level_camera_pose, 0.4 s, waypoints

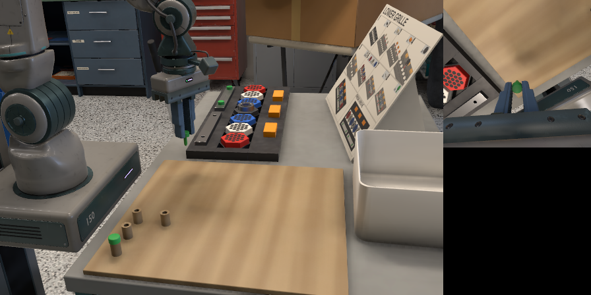R -91 347 877, 0 100 0, -67 0 -74, 16. Camera 1276, -2 41 91, 100 5 0
R477587469500600500433500426016

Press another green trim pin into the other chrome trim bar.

R484587510500600500433500426000
